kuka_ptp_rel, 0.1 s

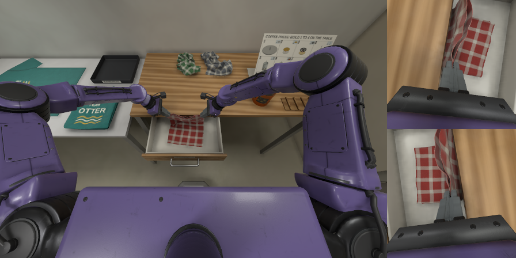R joints 114 10 23 88 19 -27 85, 538 -55 897, 7 50 -86, 100 0 8, 2. L joints 104 39 43 90 -31 -39 113, 544 153 897, 8 -50 -86, -100 0 -9, 2. Torso joints 824. Base. Head 0 62. Camera 115 0 1522, 47 0 -88, 0 -100 0

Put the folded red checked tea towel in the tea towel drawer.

R: PTP_REL {A1 -0.41, A2 0.33, A3 0.16, A4 1.19, A5 -0.34, A6 1.65, A7 -1.02}
R: GRIP(0.0)
L: PTP_REL {A1 -0.17, A2 0.21, A3 -0.70, A4 1.06, A5 -0.74, A6 1.52, A7 -0.31}
L: GRIP(0.0)
